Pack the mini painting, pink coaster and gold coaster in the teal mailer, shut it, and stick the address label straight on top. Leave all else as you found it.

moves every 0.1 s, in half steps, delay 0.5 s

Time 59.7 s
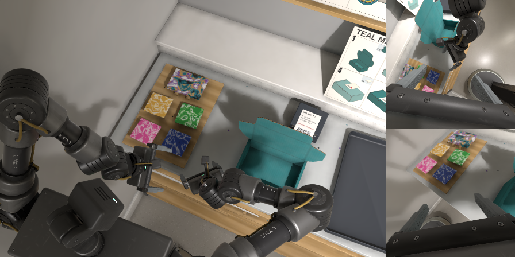C565 R489856374475574562593500537110e568789324 L466802356553582519476536410110e402688355

B500500465
R497500503 B500500479
B501500492
R496500505 L497500503 B510500499
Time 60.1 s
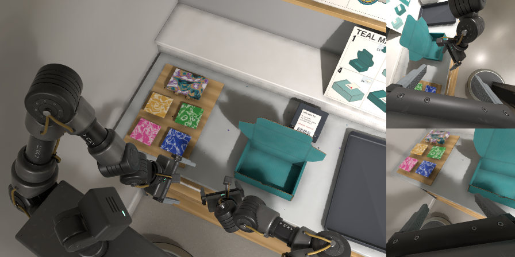C565 R508856357490574566599500515110e574789286 L482802344556583506456536418110e422688358

B526500501
B541500500
B550500500
R511506509 B552500500
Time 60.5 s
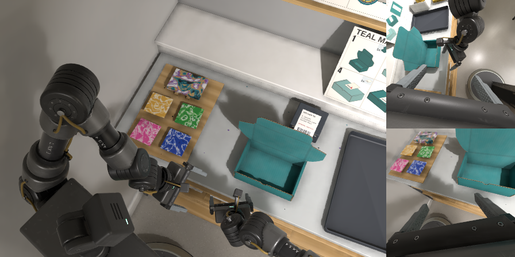C565 R513855351495574567600500508110e574790275 L486802340556583502450536421110e427688358

B547500500
L492496494 B536500500
B519500500
B505500503
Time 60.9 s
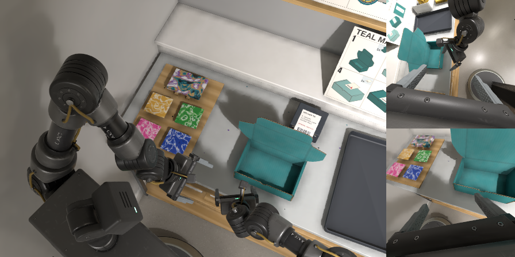C565 R520855360495574567600499508110e580789283 L493801348557582502450537421110e433687366

B500500511
B499500523
B500500535
R501504508 L502502510 B500500546
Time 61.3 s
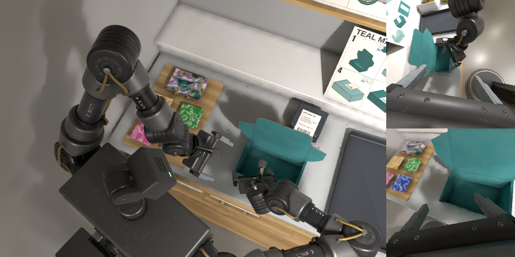C565 R534856375494575566600500508110e594789299 L507802364556583502450535421110e447687382

B500500555
R496500502500498500500 L496500502 B500500563
R494496498 B500500569
B500500576
